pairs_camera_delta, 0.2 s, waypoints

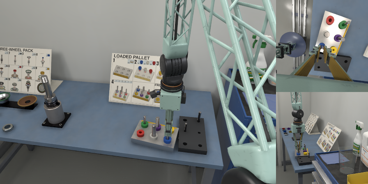R 140 176 1004, 2 83 56, 17 -56 81, 15. Base. Camera 816, -2 -83 -56

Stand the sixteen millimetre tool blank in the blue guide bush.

position x=+0 y=-1 z=-1 rotation rx=+0.1 ry=+0.0 rz=+0.0 grip=+19 | base forward=+0 left=+0 turn_left=+0.0
